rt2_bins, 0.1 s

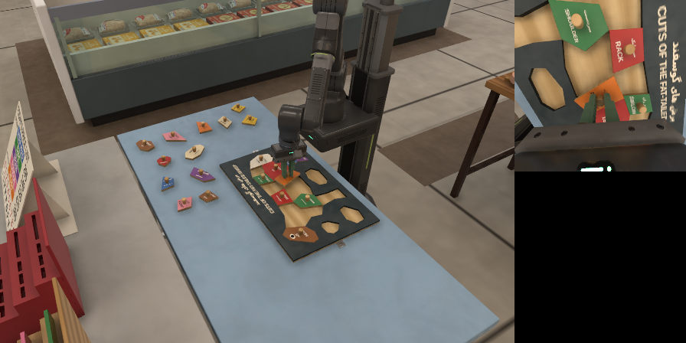R 415 262 43, 1 0 -100, 99 -17 1, 13. Base. Camera 1014 1163 945, -36 -68 -64, -88 48 -1

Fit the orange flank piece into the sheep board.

0 128 128 126 128 128 128 254 128 128 128
